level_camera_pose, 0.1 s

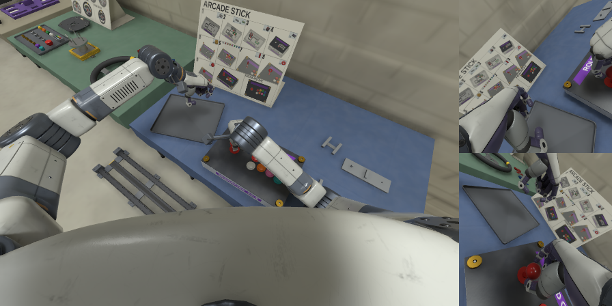R 18 535 330, -1 100 -1, -12 1 99, 22, tips 17 22 124, 15 74 126, 6 45 69, -10 41 62, -21 41 56. L -111 484 488, -1 100 0, -80 0 -60, 28, tips 16 -17 107, 16 -77 108, 7 -43 74, -10 -40 66, -21 -39 59. Base. Head -3 62. Camera 647, 0 88 47, 100 0 0
R505634332499600499488501599022t500500500i500500500m500500500r500500500l500500500 L472621372499600500420500440028t500500500i500500500m500500500r500500500l500500500 B500500500 E500500

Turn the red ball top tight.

R505634333499600499488501599018t482505500i516495500m500500499 L472621372499600500420499440028m500500499l499500500
